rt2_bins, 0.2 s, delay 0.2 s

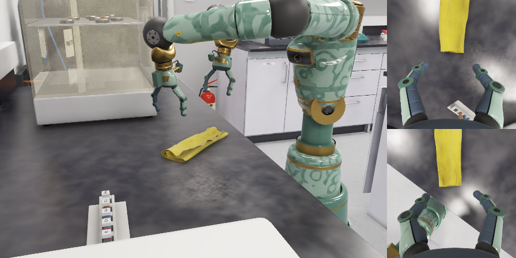R 328 102 123, 18 28 -94, 84 -55 0, 60, tips 0 -36 96, 0 35 97. L 446 288 123, -10 -14 -99, -84 54 1, 60, tips 0 35 97, 0 -35 97. Camera 397 1079 355, 0 -94 -33, -100 0 0

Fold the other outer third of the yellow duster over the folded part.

1 128 128 128 128 128 128 70 128 128 128 128 128 128 128 128 128 128 128 128 70 128 128 128 128 128 128
